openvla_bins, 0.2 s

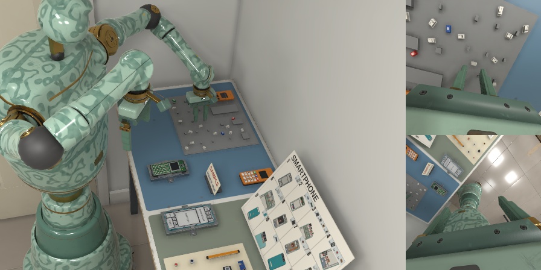R -173 -10 1374, -8 72 69, -31 64 -70, 110. L -10 -71 2125, -3 79 62, -94 19 -29, 29. Base. Camera 1465, 7 -72 -69

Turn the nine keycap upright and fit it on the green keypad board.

128 128 128 128 128 128 255 128 130 129 128 128 128 68 128 128 128
